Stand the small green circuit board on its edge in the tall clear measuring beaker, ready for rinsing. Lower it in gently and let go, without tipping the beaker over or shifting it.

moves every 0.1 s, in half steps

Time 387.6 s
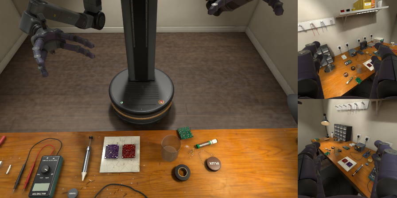C551 R430594374570507429430488430151t522413676i522587676m478587676r478413676e418632515 L566550381458507409412520542151t522588676i522412676m478412676r478588676e600611524

Rt500501500i500499500m500499500r500501500 Lt500499500i500501500m500501500r500499500
R508502494504500500500t500509500i500491500m500491500r500509500 L496512496506498500500t500491500i500509500m500509500r500491500
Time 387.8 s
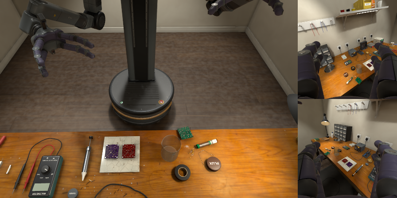C551 R431594374570507429430488430151t522413676i522587676m478587676r478413676e418632515 L566550381458507409412520542151t522587676i522413676m478413676r478587676e600611524

R522504483510500502500t500512500i500488500m500488500r500512500 L492532490514494500500t500488500i500512500m500512500r500488500
R535506473516498504500t500511500i500489500m500489500r500511500 L485552482522488499500t500489500i500511500m500511500r500489500
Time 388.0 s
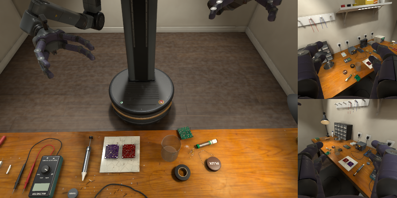C551 R434595372570511430431491429134t522423676i522577676m478577676r478423676e417632514 L565555380461513409410517541135t522577676i522423676m478423676r478577676e602610524

R543506467518498505500t500507499i500490499m500490499r500510499 L479568477528486501500t500493500i500511500m500511500r500489500
R547508463520498505500t500505500i500489500m500489500r500511500 L477576475532484501500t500495500i500511500m500511500r500489500e523478477
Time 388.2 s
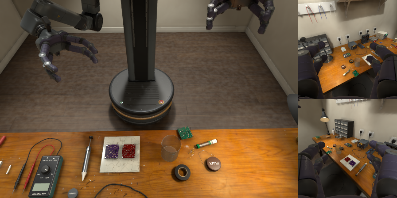C551 R439596368571518432431494427123t522428676i522570676m478570676r478430676e416631510 L562564377466523409408512537124t522572676i522429676m478429676r478571676e605607524

R551508461524498505500t500505500i500489500m500489500r500511500 L477576475534484499500t500495500i500511500m500511500r500489500e521480465
R553508458526500505500t500507500i500488500m500488500r500512500 L477576473534484499500t500494500i500511500m500511500r500489500e521480457
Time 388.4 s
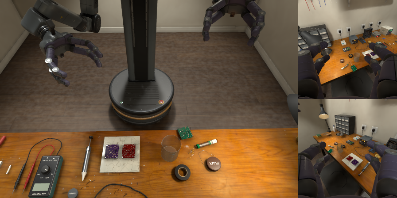C551 R445597364571526434432500427113t522431676i522563676m478563676r478437676e415631504 L560573374472535411406507532113t522569676i522436676m478436676r478564676e607606520

R553508458524500505500t500508500i500489500m500489500r500511500 L479578473534484501500t500493500i500511500m500511500r500489500e517480450
R555508458524498505500t500508500i500489500m500489500r500511500 L479576475534484501500t500492500i500511500m500511500r500489500e510484444
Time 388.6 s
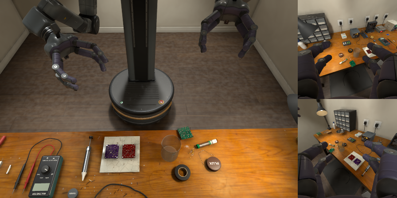C551 R451599359571533437432506427100t522436676i522556676m478556676r478444676e414629497 L558582371477546414404503527102t522564676i522443676m478443676r478557676e609604515

R555508456524498505500t500508500i500488500m500488500r500512500 L479576475534484499500t500491500i500505500m500505500r500495500e500490438
R553508456524498505500t500509500i500488500m500488500r500512500 L477576473534484499500t500491500i500505500m500505500r500495500e492496432
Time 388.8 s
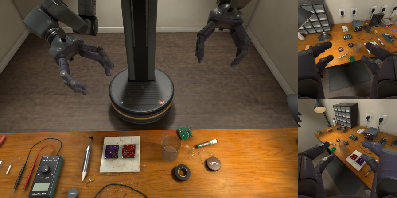C551 R457600355570540442433511427088t522442676i522549676m478549676r478451676e415627489 L556591368483556419402500521092t522559676i522447676m478447676r478553676e609602508

R553510458524498505500t500509500i500489500m500489500r500511500 L477576473534484501500t500491500e482502430
R555510458524498505500t500509500i500495500m500495500r500505500 L477576473532484501500t500498500i500509500m500509500r500491500e472506431
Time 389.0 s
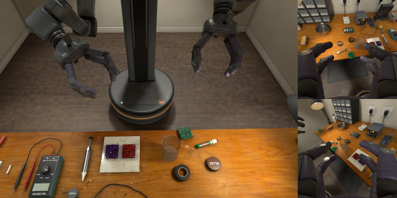C551 R462601351570545445433515427078t522446676i522544676m478544676r478456676e416625482 L554598366486564424401497516086t522554676i522449676m478449676r478551676e607603500

R555508458524498505500t500511500i500496500m500496500r500504500 L477576473532486499500t500486499i500527496m500527496r500473496e466508431
R555508456524498505500t500507500i500499500m500499500r500501500 L477578473534486499500t500498500i500503500m500503500r500497500e460510431
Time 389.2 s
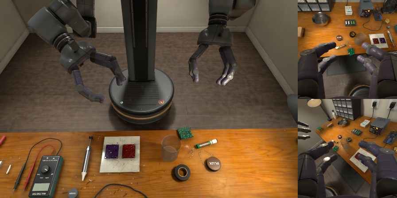C551 R468602347570552450433521428070t522453676i522542676m478542676r478458676e417621474 L552607363490573432401496510072t522550676i522459675m478459675r478541675e604604493

R555508456524498505500t500509499i500483497m500483497r500517497 L477576471534484501500i500491501m500491501r500509501e454510431
R555508458524500505500t500503500i500499500m500499500r500501500 L477576471532484501500i500485501m500485501r500515501e450508435
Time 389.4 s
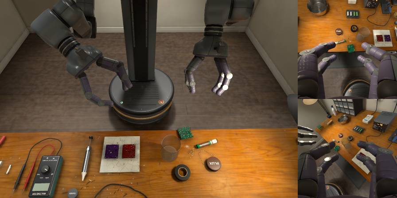C551 R476604341569559458434527430055t522459676i522533675m478533675r478467675e420617466 L549618359494583444400494501076t522550676i522454676m478454676r478546676e599605485

R555508458524500505500t500509499i500490498m500490498r500510498 L479578471532484499500i500492500m500492500r500508500e448504437
R555508458524498505500t500501500i500507501m500507501r500493501 L477578473532484499500e450496437
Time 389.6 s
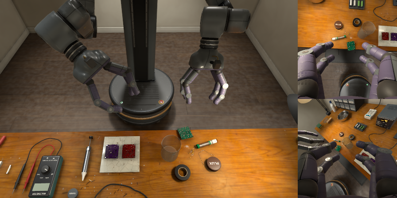C551 R482605337568564464433533433050t522463675i522532675m478532675r478468675e423612459 L547627356497589455400494495081t522551676i522450676m478450676r478550676e593605478

R555508456524498505500 L477578473532484501500e462480435
R549508461522498505500 L477578471532484501500e470466433
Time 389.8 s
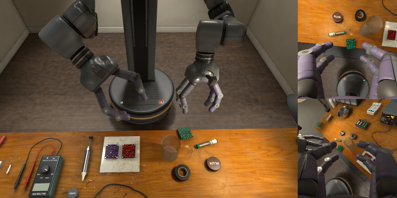C551 R488606332566569471433537436058t522461675i522538676m478538676r478462676e427605451 L544636353499594466401495488082t522551676i522450676m478450676r478550676e589603471

R541508467518500503500 L479578469532484501500e460468433
R533506473514500504500 L483570474528486501500e454474441
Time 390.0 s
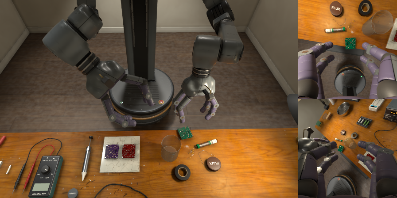C551 R492607329565572476433541438059t522461675i522539676m478539676r478461676e430598446 L542645350501598478402497481082t522551676i522450676m478450676r478550676e584599463

R527504479510500504500 L485556480522490501500e463472451
R524500483508500502500 L490540484516492500500e471476463
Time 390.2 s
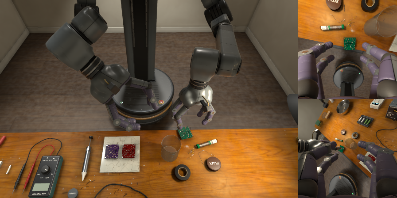C551 R495608327565574479432542440059t522461675i522539676m478539676r478461676e433593443 L541651348501599487403498477082t522551676i522450676m478450676r478550676e580596457

R520502485508500502500 L494530490512494500500
R512500490 L494518494506496500500
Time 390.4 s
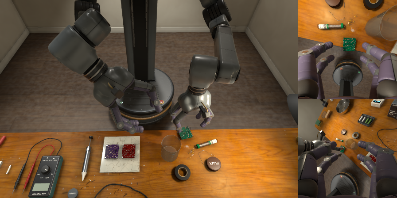C551 R497608325564574482432544441059t522461675i522539676m478539676r478461676e434589440 L540654347501600491403499475082t522551676i522450676m478450676r478550676e577594454

R504500498502500500500 L498506498502498500500
R500500502
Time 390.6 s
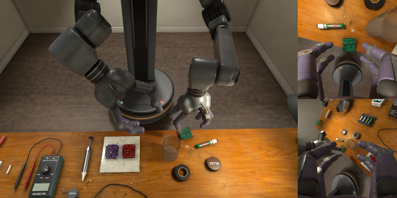C551 R497608325564575482432544441059t522461675i522539676m478539676r478461676e435588440 L540654347502600492403499475082t522551676i522450676m478450676r478550676e576594453

hold
hold
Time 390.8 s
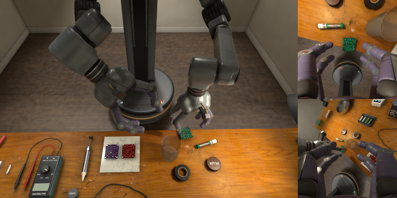C551 R498608325564574482432544441059t522461675i522539676m478539676r478461676e435588440 L540654347502600491403499475082t522551676i522450676m478450676r478550676e576594453

hold
L496520496498500500500t500495500i500505500m500505500r500495500
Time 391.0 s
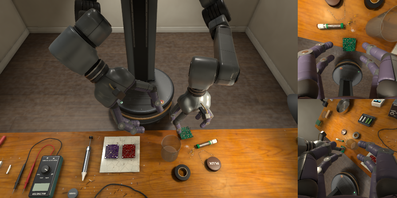C551 R498608325564574482432544441059t522461675i522539676m478539676r478461676e435588440 L540654347502600491403499475082t522551676i522450676m478450676r478550676e576594453

L494538492496502500500
L494546494t500495500i500505500m500505500r500495500
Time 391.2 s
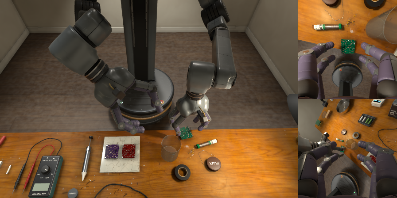C551 R497608325564574482432544441059t522461675i522539676m478539676r478461676e435588440 L539659346501599490403499475074t522547676i522454676m478454676r478546676e575595453

L496542496t500495500i500505500m500505500r500495500
L498536498498500500500t500495500i500505500m500505500r500495500
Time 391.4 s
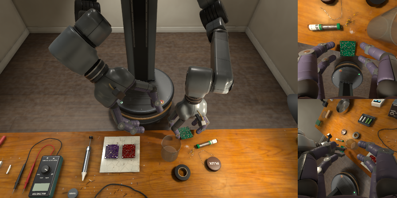C551 R497608325564574482432544441059t522461675i522539676m478539676r478461676e435588440 L539664346501599490403499476068t522544676i522456676m478456676r478544676e574596453

L498526498t500495500i500505500m500505500r500495500
L498518500t500495500i500505500m500505500r500495500
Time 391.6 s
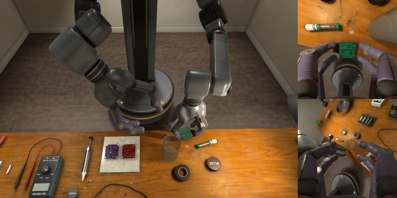C551 R498608325564574482432544441059t522461675i522539676m478539676r478461676e435588440 L539667346501599489403499475062t522541676i522459676m478459676r478541676e573596453

L498510500t500494500i500505500m500505500r500495500
L500504500t500494500i500505500m500505500r500495500
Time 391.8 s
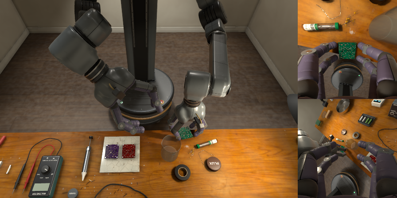C551 R497608325564574482432544441059t522461675i522539676m478539676r478461676e435588440 L539668346501599489403499476055t522537676i522462676m478462676r478538676e573597453

Lt500494500i500505500m500505500r500495500
Lt500494500i500505500m500505500r500495500
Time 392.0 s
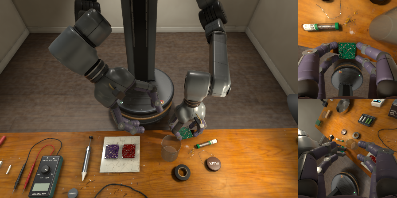C551 R497608325564574482432544441059t522461675i522539676m478539676r478461676e435588440 L539668346501599489403499476049t522533676i522464676m478465676r478535676e573597453

Lt500494500i500505500m500505500r500495500
Lt500499500i500500499m500501500r500495500
Lt500496499i500505499m500505499r500496499
Lt500491497i500513497m500512497r500489497
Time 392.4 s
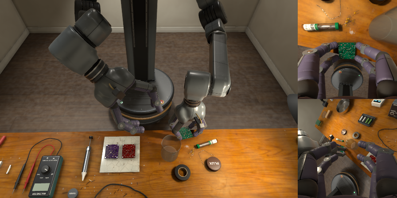C551 R497608325564574482432544441059t522461675i522539676m478539676r478461676e435588440 L539668346501599489403499476048t522532677i522464676m478465676r478533676e573597453

Lt500486496i500520495m500520495r500483495
Lt500486495i500520494m500520494r500482494
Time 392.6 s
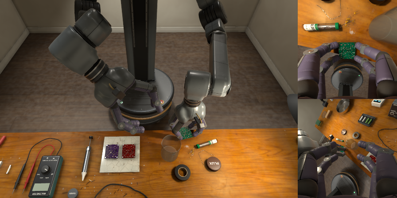C551 R497608325564574482432544441059t522461675i522539676m478539676r478461676e435588440 L539667346501599489403499475041t522529676i522468675m478469675r478529675e573596453

Lt500493498i500511497m500511497r500492498
Lt500496499i500507499m500507499r500491498
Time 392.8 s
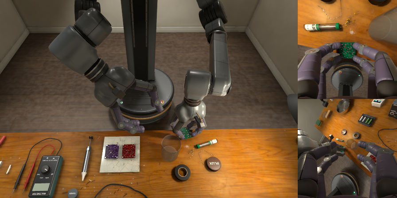C551 R497608326564574482432544441059t522461675i522539676m478539676r478461676e435588440 L539667346502599489403499475031t522524674i522473674m478474674r478527675e573596453

Lt500494499i500508498m500508498r500490497
Li500510498m500510498r500489497
Lt500493498i500511497m500511497r500488496
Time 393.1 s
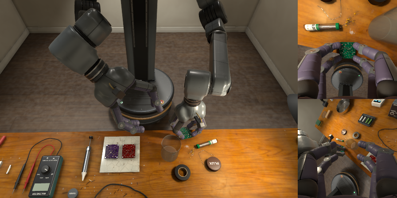C551 R497608326564574482432544441059t522461675i522539676m478539676r478461676e435588440 L539667346502599489403499475031t522524674i522473674m478474674r478527675e573596453

L500504500500502500500t500492498i500513497m500512497r500486496
R504502500 L500490502496506500500t500491497i500514496m500513496r500485495
